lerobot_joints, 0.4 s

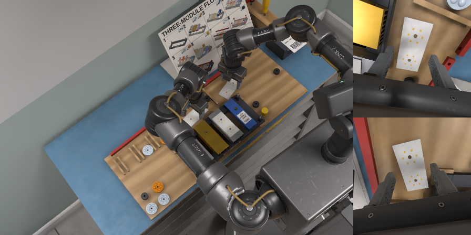R joints 91 7 -116 73 -66 8 47, 583 -108 51, 0 0 -100, -94 -34 0, 63. L joints 90 7 -114 77 -66 6 82, 565 93 51, 0 0 -100, 98 19 0, 63. Torso joints 770. Base. Camera -57 468 1499, 40 -18 -90, -57 -82 -9
{"right_j1.pos": 90.9, "right_j2.pos": 7.4, "right_j3.pos": -115.8, "right_j4.pos": 72.9, "right_j5.pos": -65.6, "right_j6.pos": 8.1, "right_j7.pos": 47.4, "right_grip.pos": 57, "left_j1.pos": 90.5, "left_j2.pos": 7.1, "left_j3.pos": -114.3, "left_j4.pos": 76.9, "left_j5.pos": -66.2, "left_j6.pos": 5.7, "left_j7.pos": 81.7, "left_grip.pos": 57, "t1.pos": 769.7, "forward.pos": 0.0, "left.pos": 0.0, "turn_left.pos": 0.0}

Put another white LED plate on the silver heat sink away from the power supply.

{"right_j1.pos": 90.9, "right_j2.pos": 7.4, "right_j3.pos": -115.7, "right_j4.pos": 73.0, "right_j5.pos": -65.6, "right_j6.pos": 8.0, "right_j7.pos": 47.4, "right_grip.pos": 57, "left_j1.pos": 88.2, "left_j2.pos": 6.4, "left_j3.pos": -115.1, "left_j4.pos": 74.4, "left_j5.pos": -64.9, "left_j6.pos": 4.8, "left_j7.pos": 80.4, "left_grip.pos": 57, "t1.pos": 769.6, "forward.pos": 0.0, "left.pos": 0.0, "turn_left.pos": 0.0}
